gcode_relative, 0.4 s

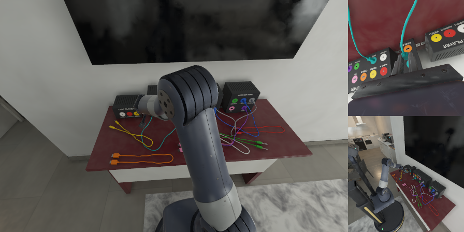R 605 211 117, 61 -7 -79, 12 99 1, 15. Base. Head -6 46. Camera 21 146 676, 69 -7 -72, -10 -100 0

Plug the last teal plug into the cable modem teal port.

G91 G1 X30.0 Y-2.9 Z0.0 A-0.3 B-1.7 C3.9 S0.0
